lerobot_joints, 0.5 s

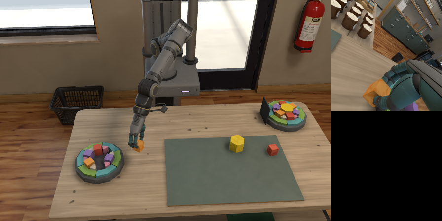R joints -29 45 -54 88 41 27 -4, 615 -114 115, 4 -3 -100, 87 -50 5, 26, tips 13 19 104, 20 58 105, 5 57 106. Torso joints 560. Base. Camera 1419 -23 974, -75 2 -66, 3 100 -1
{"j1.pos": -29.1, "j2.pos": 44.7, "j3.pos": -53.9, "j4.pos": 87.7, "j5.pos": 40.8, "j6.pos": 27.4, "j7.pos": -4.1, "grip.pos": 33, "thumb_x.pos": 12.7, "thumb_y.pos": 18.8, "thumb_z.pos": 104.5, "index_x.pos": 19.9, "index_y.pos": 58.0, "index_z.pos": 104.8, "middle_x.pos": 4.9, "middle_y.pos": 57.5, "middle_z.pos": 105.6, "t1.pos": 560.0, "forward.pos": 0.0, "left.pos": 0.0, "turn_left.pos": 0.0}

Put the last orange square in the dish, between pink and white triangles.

{"j1.pos": -8.2, "j2.pos": 55.5, "j3.pos": -53.1, "j4.pos": 69.9, "j5.pos": 42.5, "j6.pos": 34.5, "j7.pos": 0.2, "grip.pos": 14, "thumb_x.pos": 13.7, "thumb_y.pos": 31.2, "thumb_z.pos": 101.9, "index_x.pos": 19.1, "index_y.pos": 52.3, "index_z.pos": 103.3, "middle_x.pos": 4.7, "middle_y.pos": 50.7, "middle_z.pos": 103.5, "t1.pos": 560.1, "forward.pos": 0.0, "left.pos": -0.3, "turn_left.pos": 0.0}
